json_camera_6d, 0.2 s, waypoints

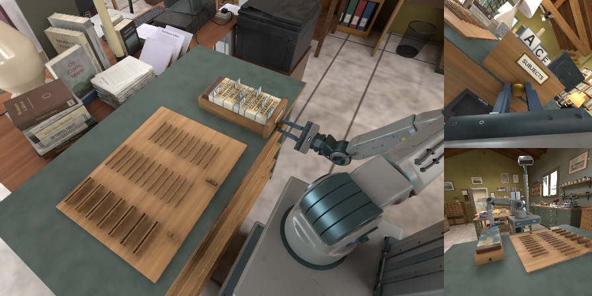R 229 -81 894, -84 -44 32, 36 -89 -29, 25. Base. Camera 697, -2 -59 -81
{"arm": {"position": [0.229, -0.081, 0.894], "rotation": [-0.416, 0.130, -0.900, 0.358, -0.886, -0.294], "gripper": 0.025}, "base": [0.000, 0.000, 0.000]}

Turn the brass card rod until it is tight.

{"arm": {"position": [0.230, -0.081, 0.896], "rotation": [-0.200, -0.313, -0.928, 0.516, -0.839, 0.172], "gripper": 0.022}, "base": [0.000, 0.000, 0.000]}
